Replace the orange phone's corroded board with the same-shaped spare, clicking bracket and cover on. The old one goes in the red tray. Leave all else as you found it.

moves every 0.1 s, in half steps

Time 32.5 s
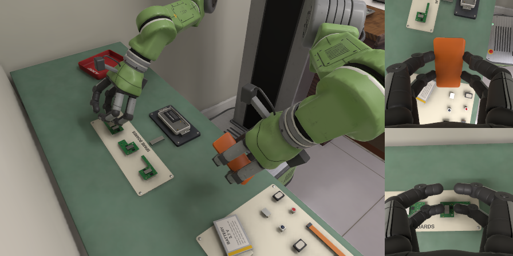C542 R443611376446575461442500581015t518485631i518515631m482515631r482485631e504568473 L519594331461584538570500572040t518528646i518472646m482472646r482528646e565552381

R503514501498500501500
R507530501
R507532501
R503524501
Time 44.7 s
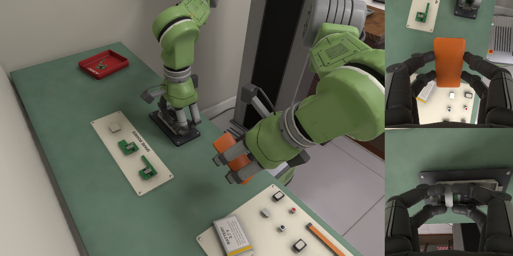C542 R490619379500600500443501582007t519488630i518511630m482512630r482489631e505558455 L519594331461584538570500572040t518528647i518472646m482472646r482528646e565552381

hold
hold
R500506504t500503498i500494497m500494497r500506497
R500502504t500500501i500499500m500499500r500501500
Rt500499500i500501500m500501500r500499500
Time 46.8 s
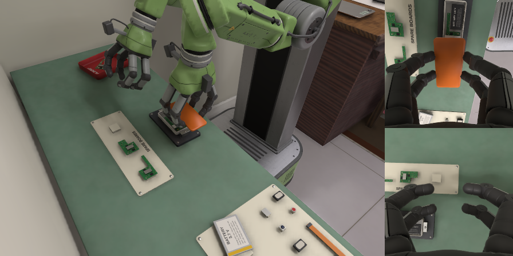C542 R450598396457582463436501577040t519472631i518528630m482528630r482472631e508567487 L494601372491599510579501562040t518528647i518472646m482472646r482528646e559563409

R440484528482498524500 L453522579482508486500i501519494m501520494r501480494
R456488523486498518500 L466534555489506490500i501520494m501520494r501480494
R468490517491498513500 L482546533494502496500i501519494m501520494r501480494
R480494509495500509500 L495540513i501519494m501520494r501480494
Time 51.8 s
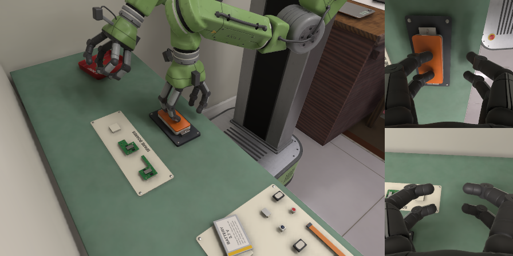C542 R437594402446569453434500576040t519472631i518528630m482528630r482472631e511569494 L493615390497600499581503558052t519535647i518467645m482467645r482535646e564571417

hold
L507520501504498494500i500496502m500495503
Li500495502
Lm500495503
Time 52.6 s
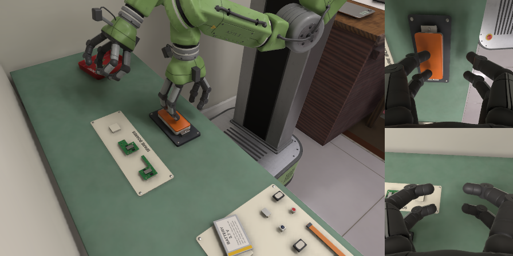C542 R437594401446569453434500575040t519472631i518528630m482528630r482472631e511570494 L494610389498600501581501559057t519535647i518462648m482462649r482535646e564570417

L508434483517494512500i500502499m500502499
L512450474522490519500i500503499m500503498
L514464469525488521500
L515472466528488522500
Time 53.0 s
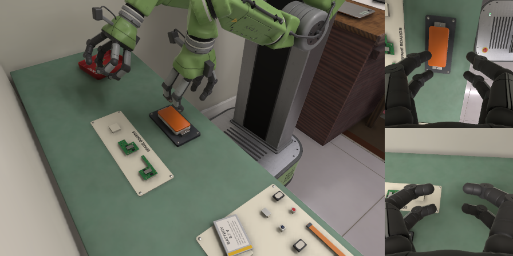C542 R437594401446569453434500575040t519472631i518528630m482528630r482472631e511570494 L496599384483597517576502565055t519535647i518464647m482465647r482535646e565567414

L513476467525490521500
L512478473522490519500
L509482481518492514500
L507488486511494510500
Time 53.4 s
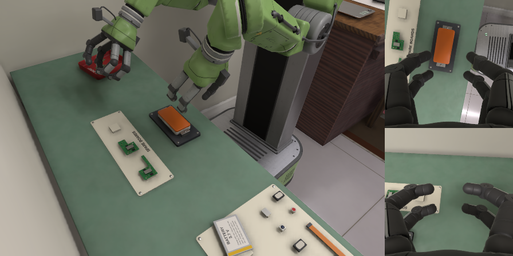C542 R437594401446569453434500575040t519472631i518528630m482528630r482472631e511570494 L497595378469590531571501571054t519535647i518465647m482465647r482535646e566568411

L506492493507496506500
L503496496504498503500
hold
L500498500501500502500
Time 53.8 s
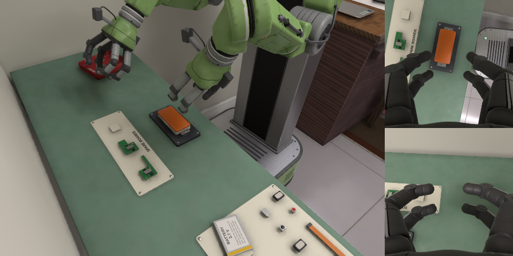C542 R437594401446569453434500575040t519472631i518528630m482528630r482472631e511570494 L498594377466588533570500572054t519535647i518465647m482465647r482535646e566568410

hold
hold
hold
hold
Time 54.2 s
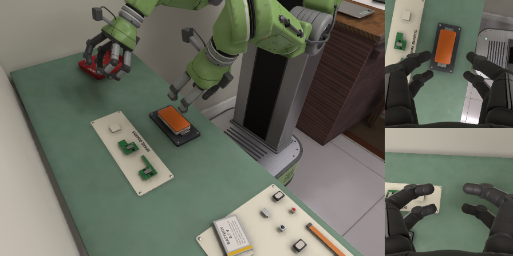C542 R437594401446569453434500576040t519472631i518528630m482528630r482472631e511570494 L498594377466588533570500572054t519535647i518465647m482465647r482535646e566568410

hold
hold
L503500501
hold
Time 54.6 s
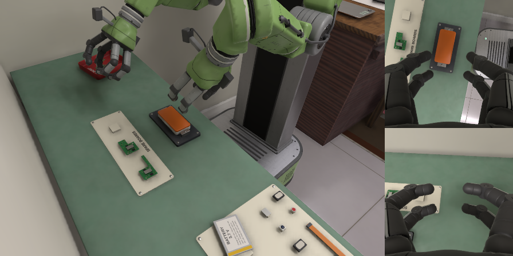C542 R437594401446569453434500575040t519472631i518528630m482528630r482472631e511570494 L498594377466588533570500572054t519535647i518465647m482465647r482535646e567568410

done
